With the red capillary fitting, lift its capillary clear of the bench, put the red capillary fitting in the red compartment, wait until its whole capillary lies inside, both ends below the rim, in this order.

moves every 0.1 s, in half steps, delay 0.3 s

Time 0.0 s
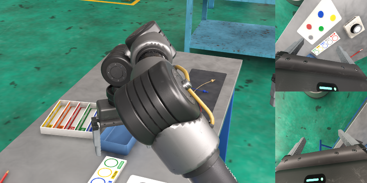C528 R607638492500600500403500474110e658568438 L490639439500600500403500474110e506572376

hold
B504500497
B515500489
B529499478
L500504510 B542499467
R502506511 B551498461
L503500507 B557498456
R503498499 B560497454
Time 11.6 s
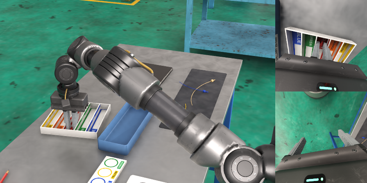C528 R637638544500600500400500502110e671568477 L443683525500600499401500517012e485606477

L500446500
L502430501
L501422498e540468525
L501426498
L502438501500500500528
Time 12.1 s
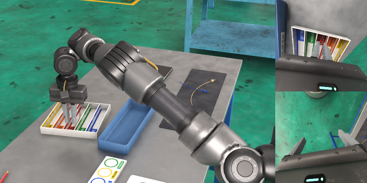C528 R637638544500600500400500502110e671567477 L443674525500600499401500517012e488603479

L500456500
L500472500
L500488500
hold
hold
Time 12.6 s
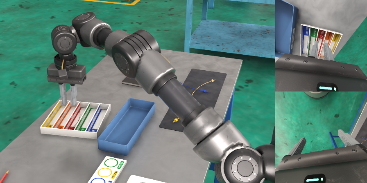C528 R637638544500600500400500502110e671568477 L443657525500600499401500517027e497597485

hold
hold
hold
hold
hold
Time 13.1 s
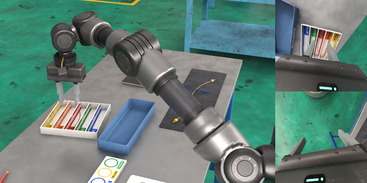C528 R637638544500600500400500502110e671568477 L443656525500600499401500517040e498597485

hold
hold
hold
hold
hold
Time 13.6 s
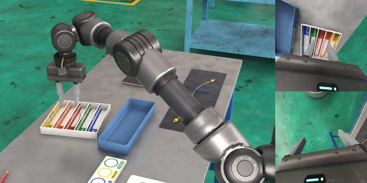C528 R637638544500600500400500502110e671568477 L443657525500600499401500517040e498597485

hold
hold
hold
hold
hold
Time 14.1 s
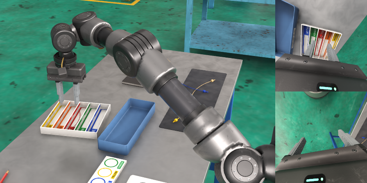C528 R637638544500600500400500502110e671568477 L443656525500600499401500517040e498597485

hold
hold
hold
hold
hold
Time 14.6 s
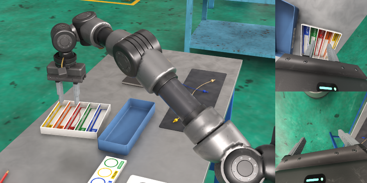C528 R637638544500600500400500502110e671568477 L443656525500600499401500517040e498597485

hold
hold
hold
hold
hold
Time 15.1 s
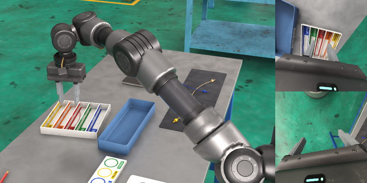C528 R637638544500600500400500502110e671568477 L443656525500600499401500517040e498597485

hold
hold
hold
hold
hold
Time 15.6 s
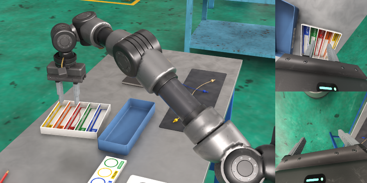C528 R637638544500600500400500502110e671568477 L443656525500600499401500517040e498597485

done
